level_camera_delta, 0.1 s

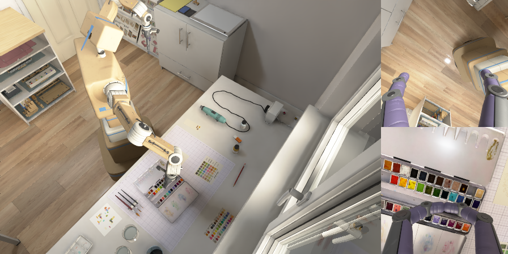R -93 1373 524, -15 99 8, 47 0 88, 0, tips 0 -7 130, 0 5 130. L -277 1214 1514, 0 100 0, 4 0 -100, 126, tips 0 75 146, 0 -74 147. Base. Camera 1406, 2 84 55, 100 -2 0

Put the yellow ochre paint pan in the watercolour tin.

R501496483495480497503t500496500i500505500 L500500500500500500500 B500500500
